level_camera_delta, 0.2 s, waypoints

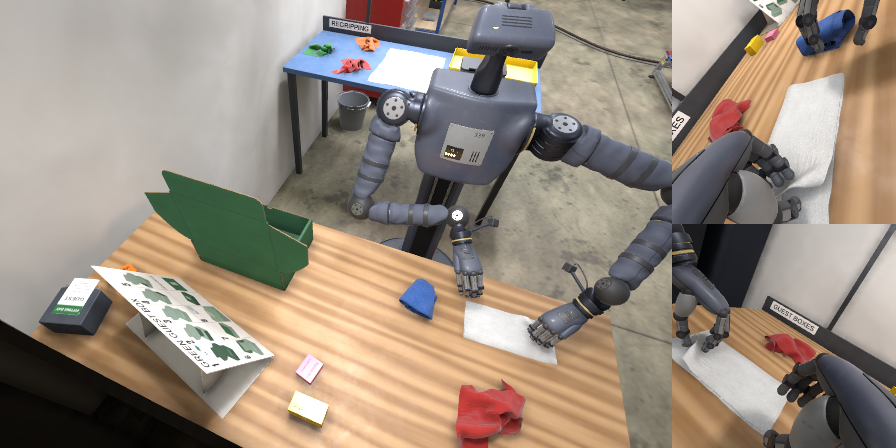R 443 896 510, 21 90 -38, -7 -37 -92, 40, tips 15 19 124, 21 75 125, 4 75 125, -12 75 122, -28 77 109. L 618 939 393, -4 100 -2, 93 4 37, 18, tips 15 -29 125, 21 -62 126, 4 -63 126, -13 -63 122, -28 -65 110. Base. Camera 962, 2 76 65, 100 -2 0

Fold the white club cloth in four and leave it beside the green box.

R500500500500500500499t500500500i500500500m500501500r500500500l500500500 L494500499500501501482t500489497i500506498m500503499r500506500l500505500 B500500500
